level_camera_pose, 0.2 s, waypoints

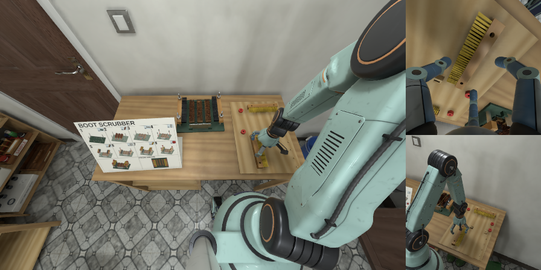R 303 660 284, 0 100 1, -100 0 -3, 90, tips 0 -54 146, 46 26 147, -46 27 147. Base. Head 0 62. Camera 741, 0 88 47, 100 0 0
R576665321500600501400500497090t500500500i500500500m500500500 B500500500 E500500

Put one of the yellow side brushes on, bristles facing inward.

R576667321500600500400500496091
